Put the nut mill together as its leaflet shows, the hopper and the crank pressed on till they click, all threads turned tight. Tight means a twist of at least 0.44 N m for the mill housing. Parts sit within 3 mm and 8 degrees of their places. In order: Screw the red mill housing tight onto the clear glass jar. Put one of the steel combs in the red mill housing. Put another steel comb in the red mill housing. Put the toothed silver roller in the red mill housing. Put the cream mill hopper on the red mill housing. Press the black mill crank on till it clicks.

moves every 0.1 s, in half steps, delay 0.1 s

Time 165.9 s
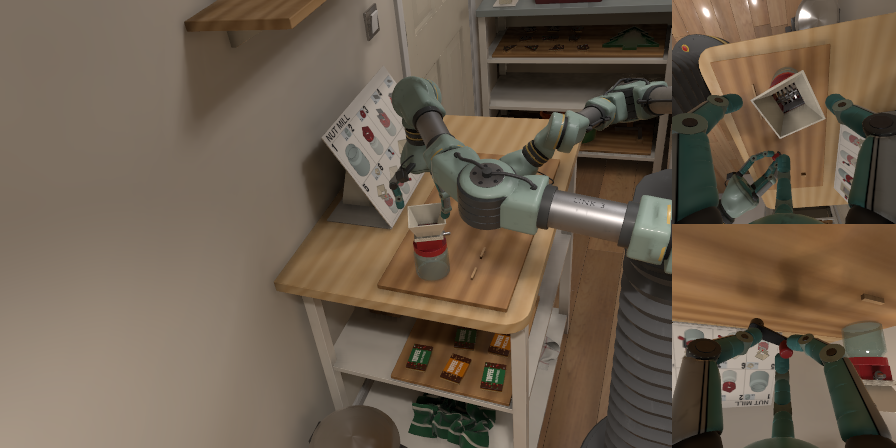C535 R550724564427567514455469416027t500463646i513505648m487505648e647694599 L515693527500600500400500507103t500560647i552470646m448470646e536649461

R502502434575438515500
R502502434577442515500
R500502434579446515500
R500502434581448517500
R500500434583450517500
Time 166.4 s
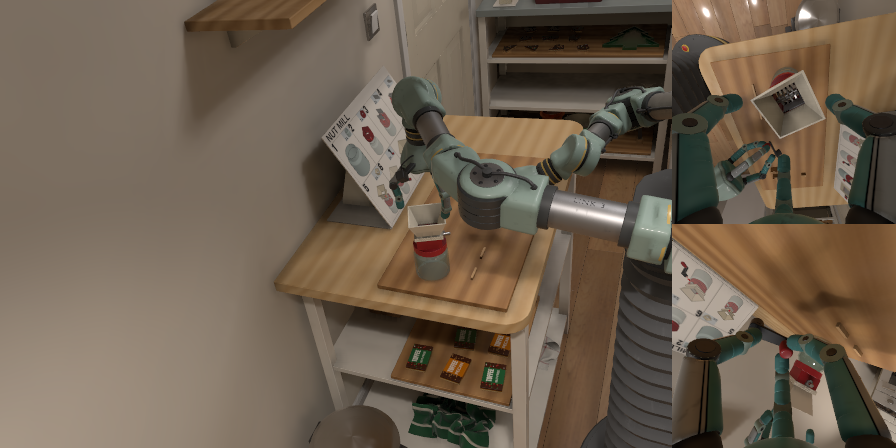C535 R549724553416553513493514401027t500463646i513505648m487505648e646698597 L515693527500600500400500507103t500560647i552470646m448470646e536649461

R502500434583452517500
R502500434585456517500
R502502434587460518500
R500502434589464518500
R500502434591468518500e451512475
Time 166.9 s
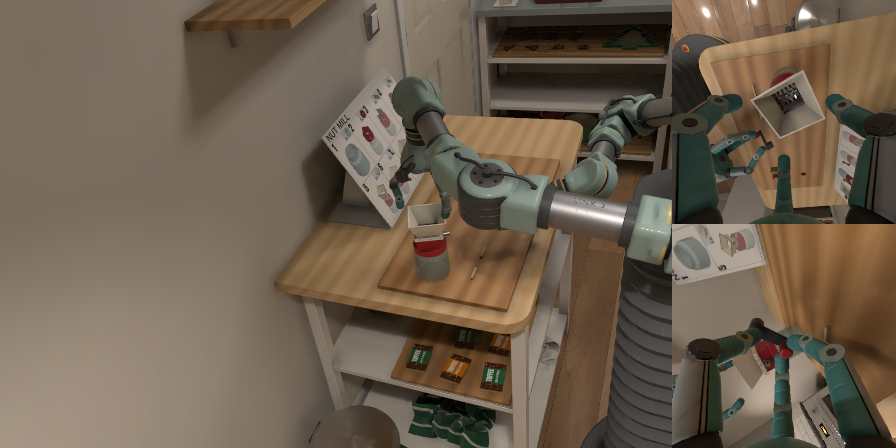C535 R549724541407536511516565425027t500463646i513505648m487505648e641702594 L515693527500600500400500507103t500560647i552470646m448470646e536649462

R500502436591470518500e446506473
R498502438589472518500
R494500439585474517500
R483500449573478515500
R472500460557482514500
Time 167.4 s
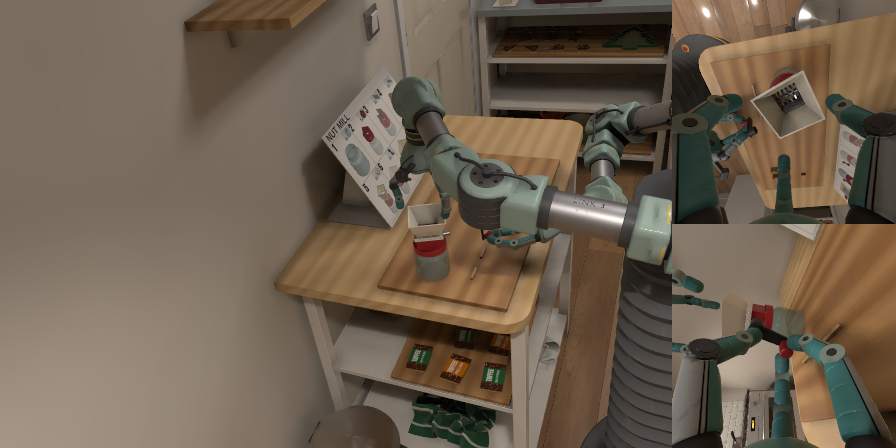C535 R548725529402519509517596477027t500463646i513505648m487505648e632704588 L515693527500600500400500507103t500560647i552470646m448470646e536649462

R463500476538490508500
R461498487
R470496494
hold
hold
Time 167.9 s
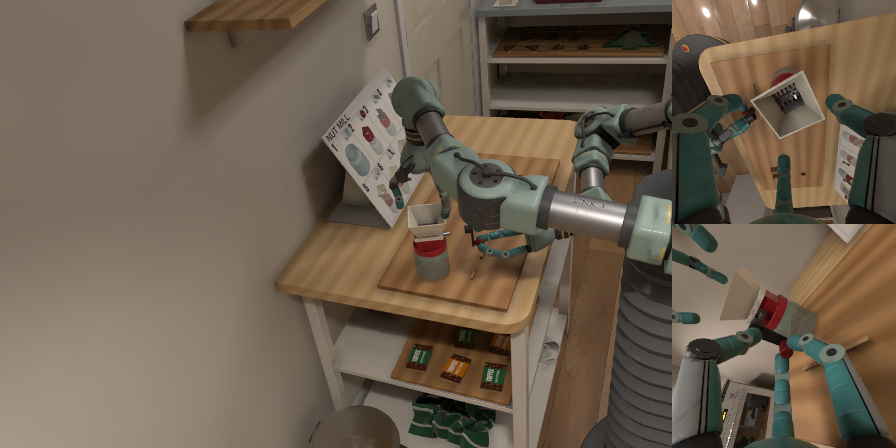C535 R542725525401513507513599499027t500463646i513505648m487505648e624702585 L515693527500600500400500507103t500560647i552470646m448470646e536649462

R498498498
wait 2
L502520498
L504546498
L504574498
L504590496
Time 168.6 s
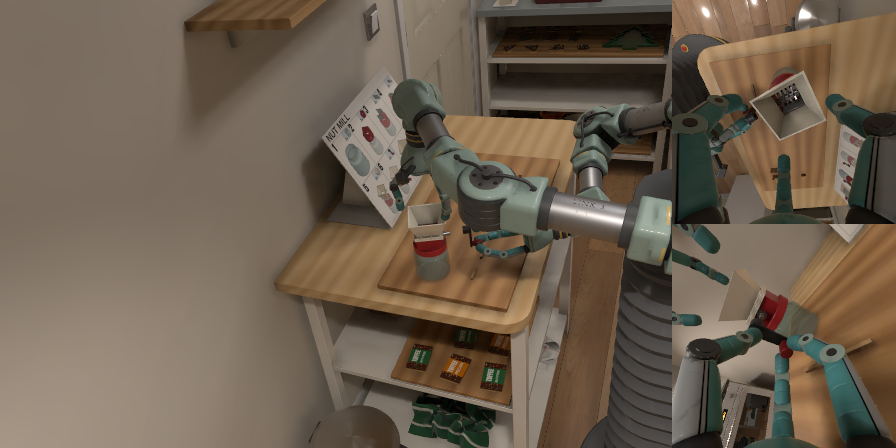C535 R541725525401513507513599499027t500463646i513505648m487505648e624702585 L515695527500600500400500507103t500560647i552470646m448470646e536651461

L502594496
L502590496
R502496498 L502578496
L502562498
L502538498
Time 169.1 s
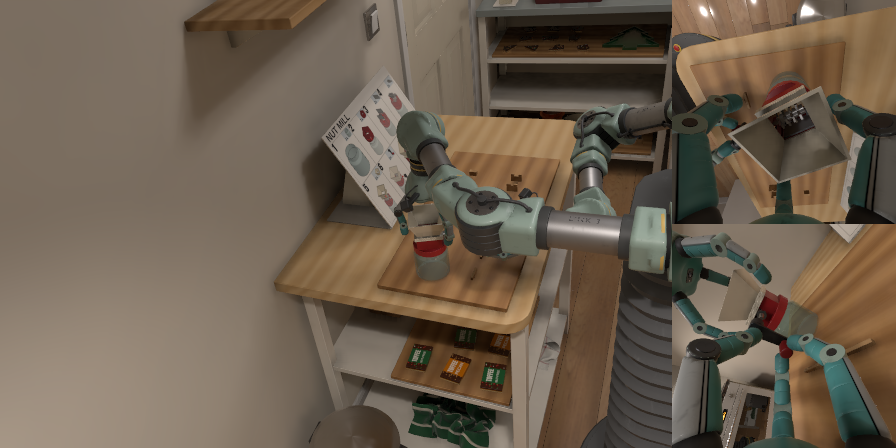C535 R541725525401513507513599499027t500463646i513505648m487505648e624702585 L515712527500600500400500507103t500560647i552470646m448470646e535662460

hold
L502506498
hold
hold
hold
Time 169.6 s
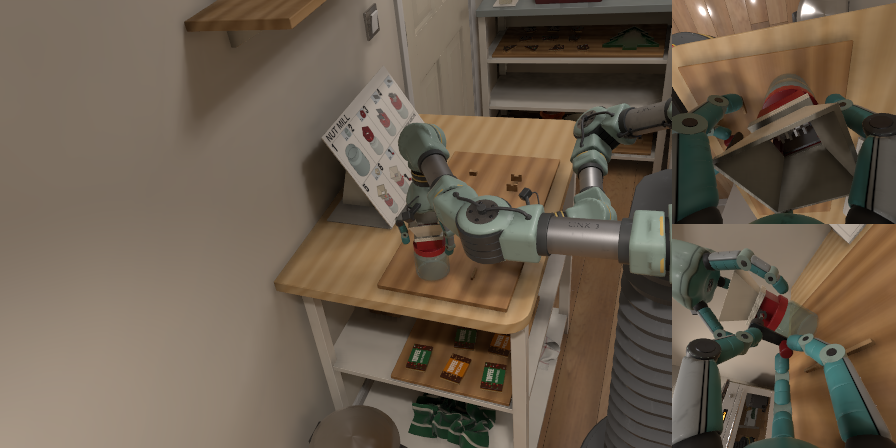C535 R541725525401513507513599499027t500463646i513505648m487505648e624702585 L515718527500600500400500507103t500560647i552470646m448470646e535666460

L502500496
L502508496
L502512496
L502516498
L502520498
L502524496
L502526496
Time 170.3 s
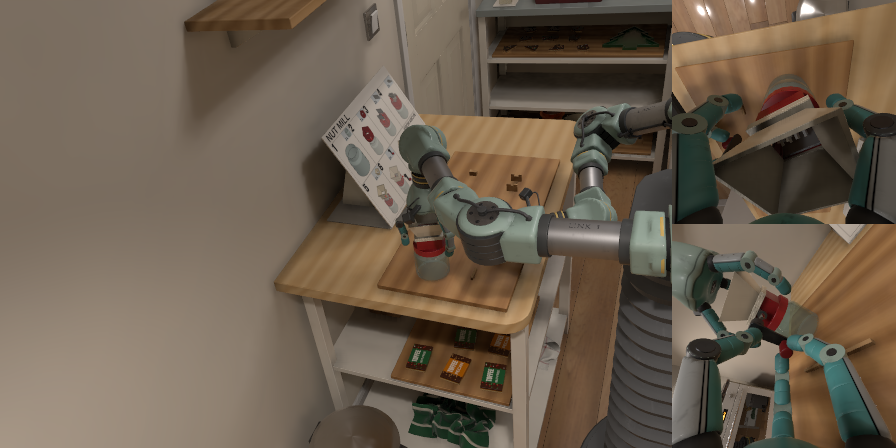C535 R541725525401513507513599499027t500463646i513505648m487505648e624702585 L515719528500600500400500507104t500561646i552470646m448470646e535667460

L504528496i500500501m500500501
L504530496m501500501
L504530496i499500501
L504530496t500498501m503501501
Lt500497501
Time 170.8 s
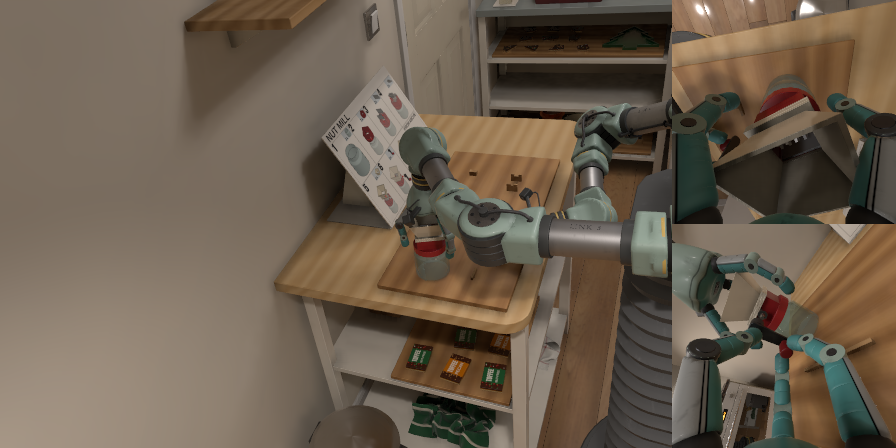C535 R541725525401513507513599499027t500463646i513505648m487505648e624702585 L515720528500600501400500507108t500561646i554469646m446469646e535667460

Lt500494501i493504501m507504501
Lt500492500i491505501m509506501
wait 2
Lm506503501
R496502500 L504532496
R488506497502500502500 L504534496t500499501i496502501m504501501
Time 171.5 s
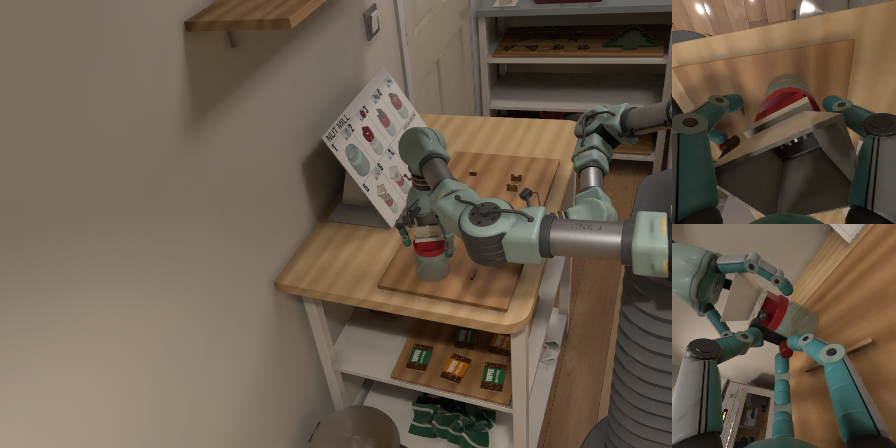C535 R541725525401513507513599499027t500463646i513505648m487505648e624702585 L515720528500600501400500507099t500556646i551471646m449472646e535667460

R480508497502502504500 Lt500500501i498501501m502500501
R474510498 Lt500501501i499500501m501500501
R470508500500502504500 Lm501500501
R472504502 Li499500500m501500500
R476500500 Lt500499500
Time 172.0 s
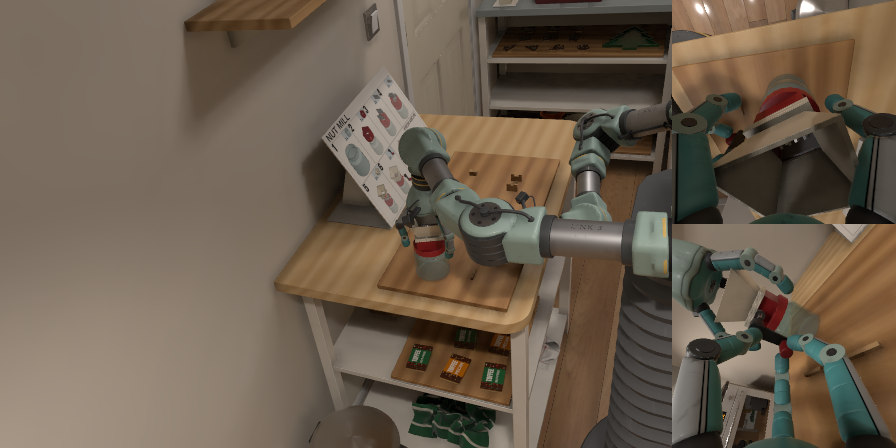C535 R538726525401511508511599500027t500463646i513505648m487505648e622703583 L515720528500600501400500507105t500559647i553470646m447470646e535667460

R480498501 Lt500499500
R482498501e484488497 Li498501501m502501501
R484498501
R486500501 Li497501501m503501501
R486500501 Lt500495500i493504501m507504501
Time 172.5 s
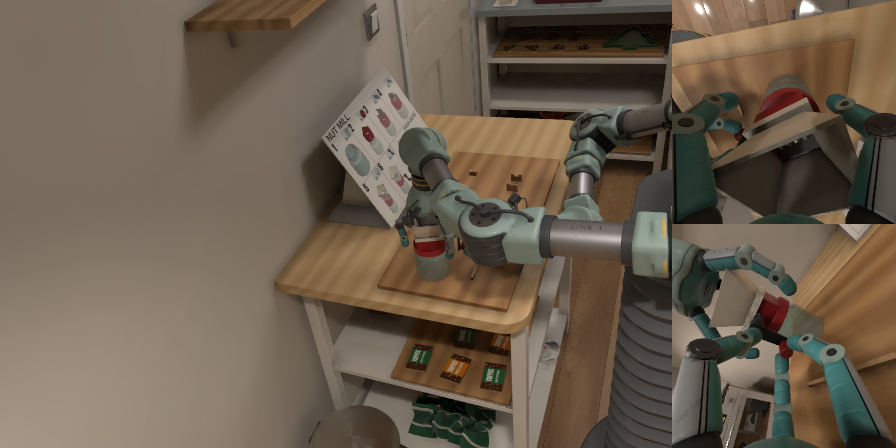C535 R534726525401510508510599499027t500463646i513505648m487505648e620702582 L515720528500600501400500507109t500560646i555469646m445469646e535668460

R488498501 Lt500493500i490505501m510505501
hold
Lt500495501
Lt500497501m505503501
Lt500499501i497501501m503502501
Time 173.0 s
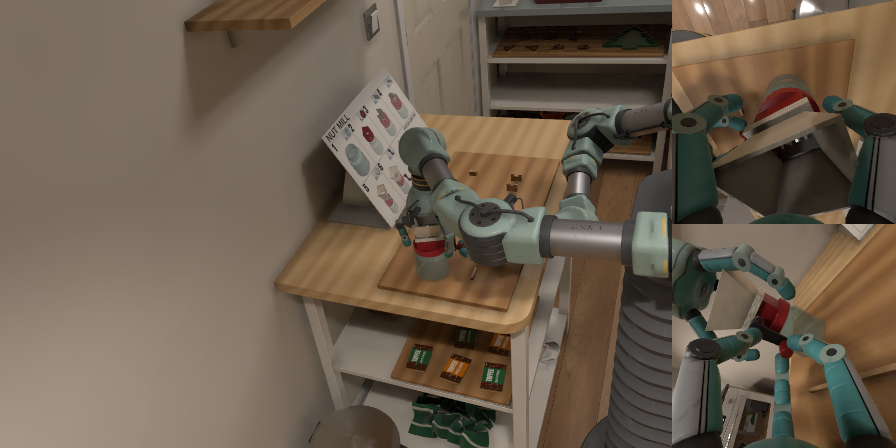C535 R532726526401510508510599499027t500463646i513505648m487505648e618701582 L515720528500600501400500507099t500556646i551471646m449471646e535667460

Lt500500501i498500501m502501501
Lt500501500i499500501m501500501
Li499500501m501500501
R498500500 Li499500501m501500501
R498502502 Lt500500501m501500501
Li498501501
R498502502 L504534494i498501501
Lt500496500i495502501m505502501
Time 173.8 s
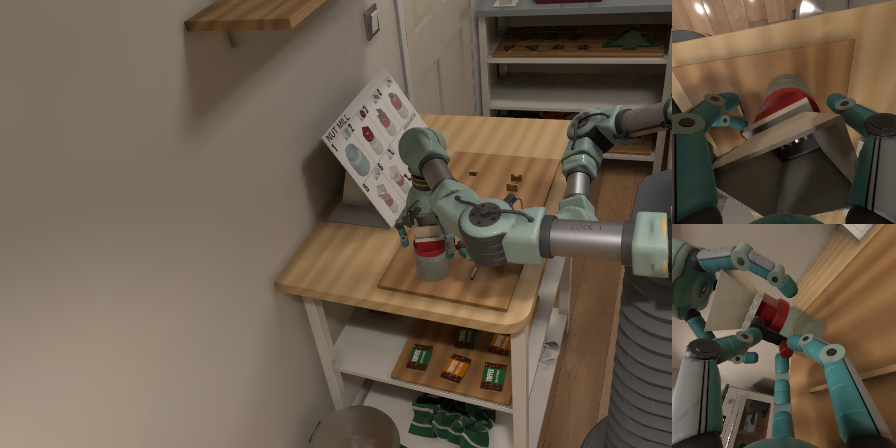C535 R532726526401510508510599499027t500463646i513505648m487505648e618701582 L515720528500600501400500507109t500561646i555469646m445469646e535668460

Lt500492500i490505501m510505501
hold
hold
hold
R494500502 Lt500498501i496502501m505502501
R488500501 Lt500500501i498501501m503501501
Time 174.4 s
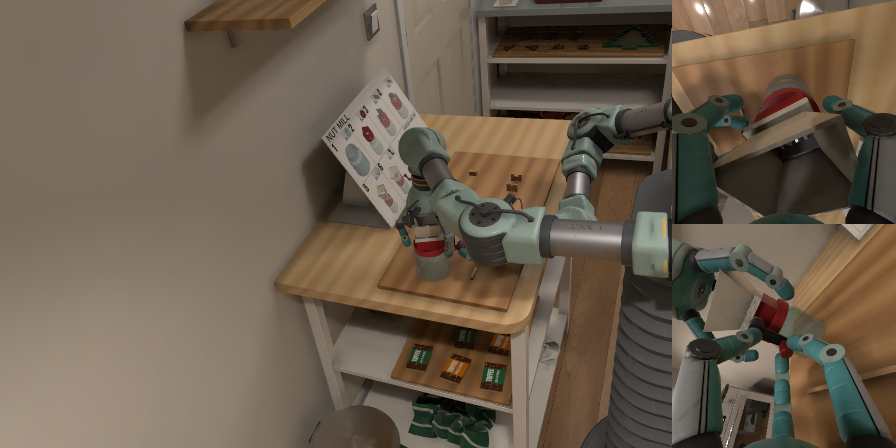C535 R532727526401510508510599499027t500463646i513505648m487505648e618701582 L515720528500600501400500507100t500556646i551471646m449471646e535667460

R484498501 Li499500501m502500501
R482498501 Lt500500501i499500501m501500501
R480498501 Li499500501m501500501
R476498502 Lt500499500
R476498502 L506534496t500499500i498500501m502500501
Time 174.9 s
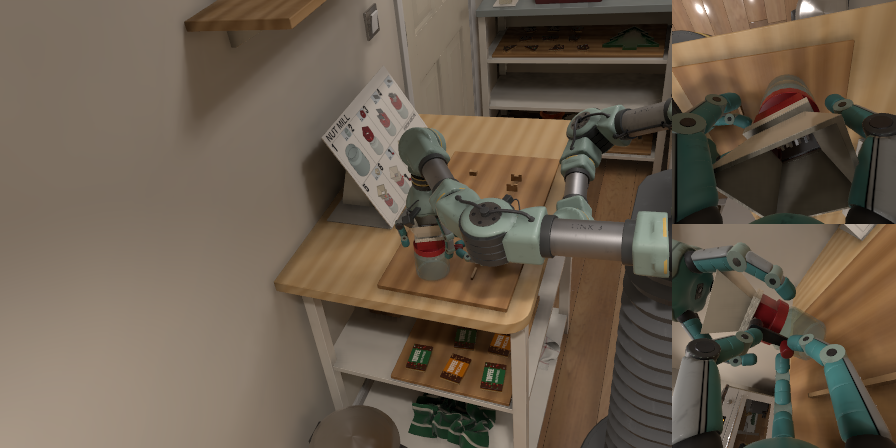C535 R530727526401510508510600499027t500464646i513506648m487506648e618701582 L514720528500600501400500507106t500560647i554470646m446470646e535667460

R474498502t500498501i491497496m510497496 Lt500499500
R472498502i490497496 L506536496t500498501i497501501m503501501
R472498504 Lt500494501i493503501m508504501
R472498504 Lt500492501i490505501m510505501
R472498504
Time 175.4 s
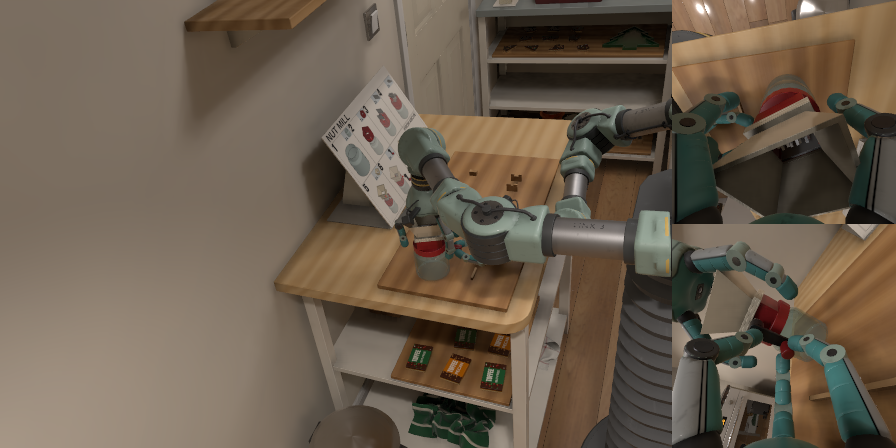C535 R529727526401509508509600499027t500464645i513506648m487506648e617701581 L514720528500600501400500507108t500561646i555469646m445469646e536667461

hold
Li494502501
Lt500497501i497501501m504501501
Lt500498501i498500501m503500501
Lt500499501i499499501m501500501
Li499499501m501499501
R496500498500500500500i491497497m509497497 Lt500499500i499499500
R494500500t500499501i496499499m504499499 Li499499500m502500500
R488498501500500498500t500499500i500501500m500501500
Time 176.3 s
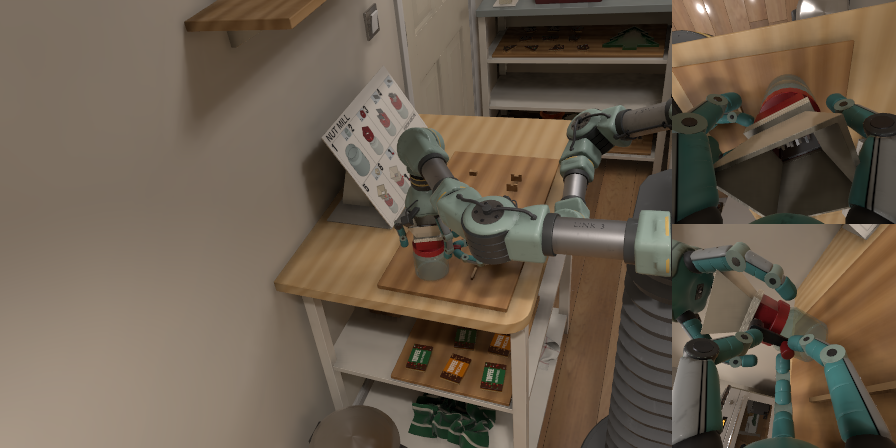C535 R529727526401508508508600499027t500464645i513506648m487506648e617701581 L514720528500600501400500507106t500561646i554470646m446470646e536667461

R490496501t500499500i501502500m499502500 Lm502500501
R496496500500500498500t500497500i503502500m497502500
R504498498t500495501i503502500m497502500 Li497501501m503501501
R510498499t500486502i513508499m487508499 Lt500495501i494503501m507503501
R518498497t500483502i517511499m483511499 Lt500493501i490505501m511505501
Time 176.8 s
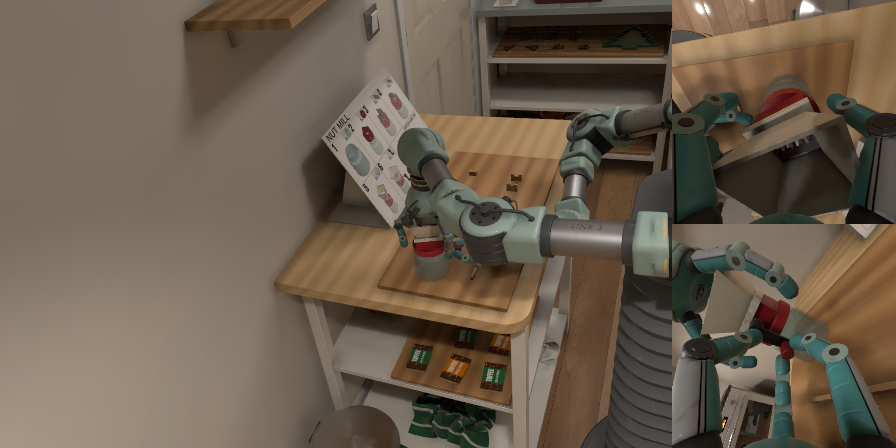C535 R529727526401508507508600499031t500464644i516508648m484507648e618702581 L514720528500600501400500507109t500561646i555469646m444469646e535667461

R528496498t500483502m486510499
R538498496t500493500i508506499
R548498495t500503500 Li494503501m506503501
R540500497t500509500 Lt500498500i497501501m504501501
R528500496t500510501 Lt500499500i499500501m502501501
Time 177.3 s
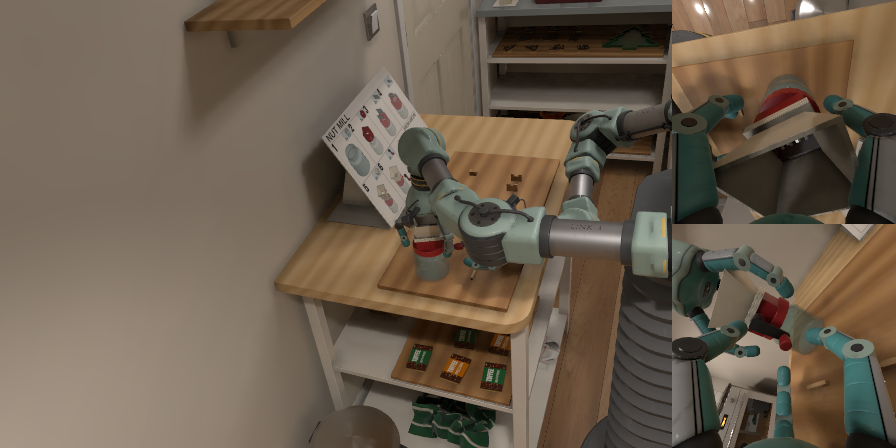C535 R534727526401508507508600499068t500447646i531518647m469518647e621703582 L514720528500600501400500507100t500558646i550472646m449471646e535667460

Rt500509500 Lm501500501
Rt500507500 Lt500500501i499500501m501500501
Rt500507500 Li499500501m501500501
Rt500505500 Lm502500501
Lt500499501i498500501m502500501
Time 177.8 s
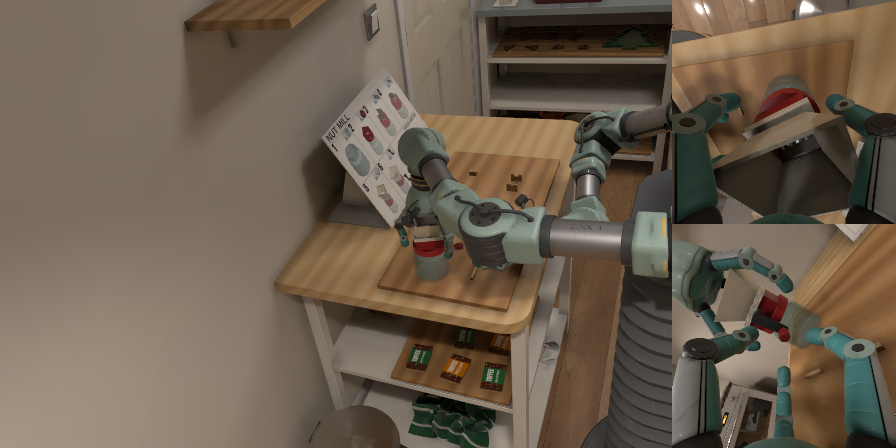C535 R538727525401508508508600499059t500460647i531518647m468518647e623704583 L514720528500600501400500507107t500560646i554470646m446470646e535667460

R508496506500500498500 L506522496t500499500i499500500m502500500
R521490515501500492500e511480521 L504504496500500500500t500499500m501500500
R525478542499500480500e519448545 L502482496t500501500i501500500m499500500
R527464574498500468500e530408570 L502460496t500502500i502499500m498499500
R524450600497500456500 L504422496t500504500i503498500m497498500
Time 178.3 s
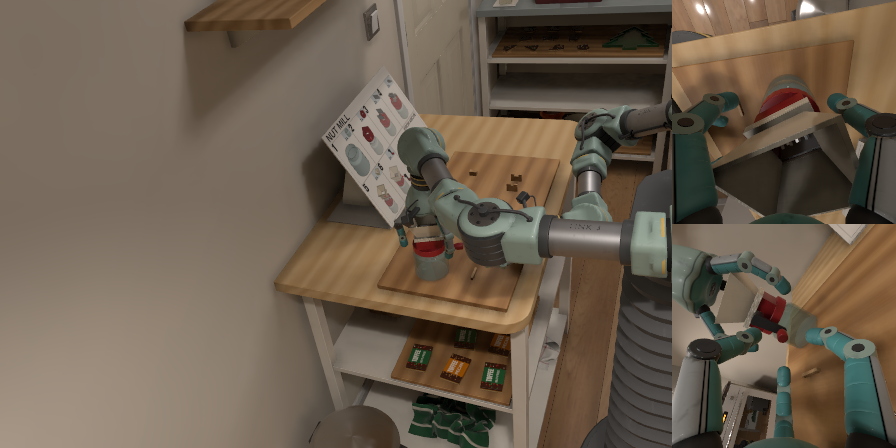C535 R540726527401512508512599499057t500463647i531518647m468518647e624702585 L514720528500600501400500507110t500562646i555469646m445469646e535667460

R525442614497500450500 L504380496t500506500i504497500m496497500
R523442612495500450500 L499354484506500506500t500504501i502498501m498498501
R520448599497500454500 L490346467515500515500
R515458579496500462500 L478358440526500526500i499500501m501500501
R510466559498500472500 L467378416538500536500
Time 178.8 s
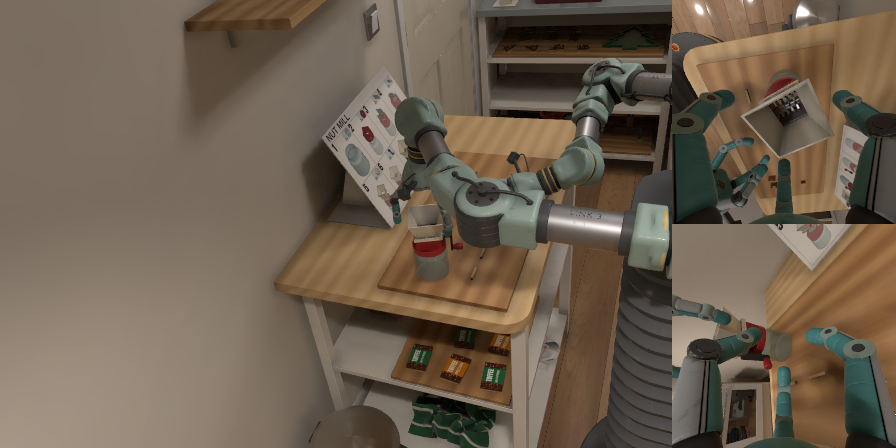C535 R544718547409540507540592497057t500463647i531519647m468518647e634677601 L514700527497600503400497507120t500568647i559466646m441466646e534654457

R507476541497500480500 L457398395547500547500
R504484524 L449418381557500554500
R503490512 L450438377559500556500
L453458383557500554500
L460476397549500547500
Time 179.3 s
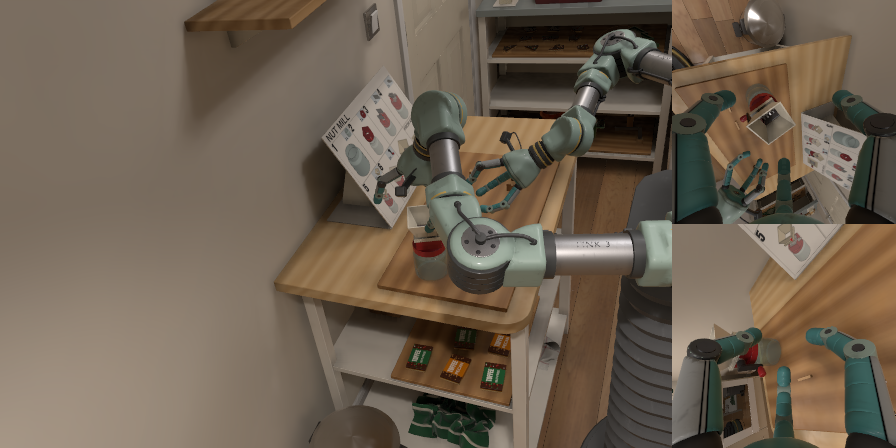C535 R545714556415552506552585496057t500463647i531519647m468518647e639664604 L504681509470590532405467501119t500568647i558467647m442466647e526655425

L469488418540500539500
L478496440528500530500
L488498465
hold
L500498494
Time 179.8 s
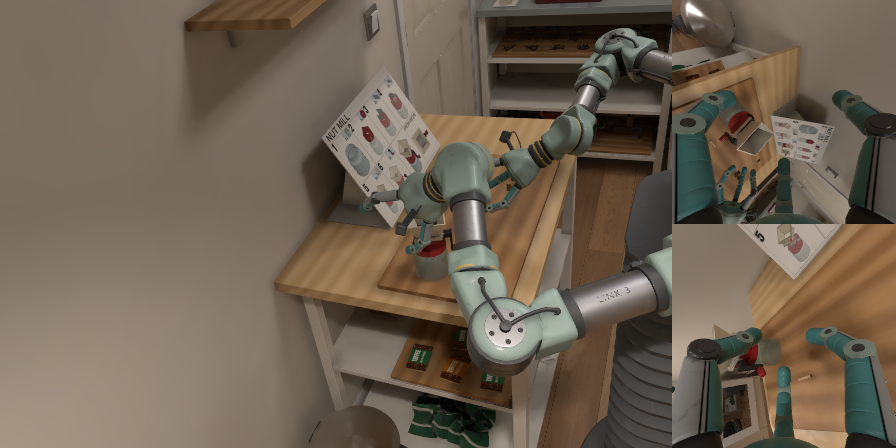C535 R545714556415553506553585496057t500463647i531519647m468518647e639664604 L497677495450568553416446490119t500568647i558467647m442466647e529668401

hold
R502498498
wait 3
R504498498
L504496502
hold
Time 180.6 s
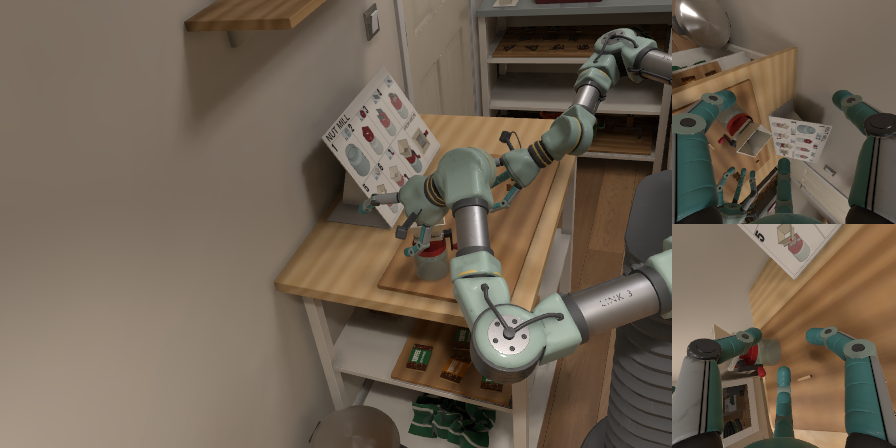C535 R545714556415553506553585496057t500463647i531519647m468518647e639664604 L497677494449567553417445489119t500568647i558467647m442466647e529668399

hold
L502498500
hold
hold
hold
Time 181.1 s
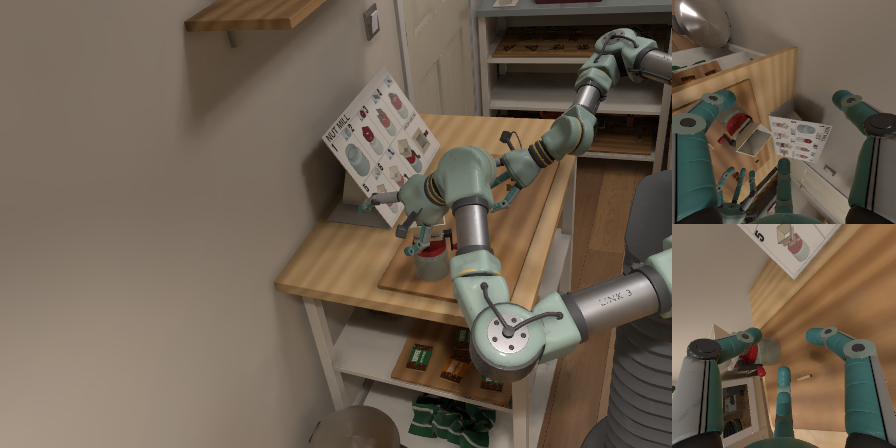C535 R546714556415553506553585496057t500463647i531519647m468518647e639664604 L497677494449567553417445489119t500568647i558467647m442466647e529668400

hold
hold
hold
hold
hold
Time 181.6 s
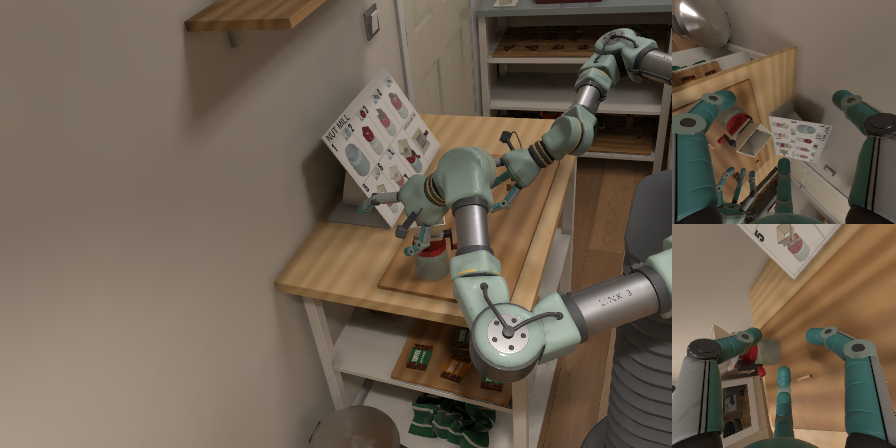C535 R546714556415553506553585496057t500463647i531519647m468518647e639664604 L497677494449567553417445489119t500568647i558467647m442466647e529668400

done
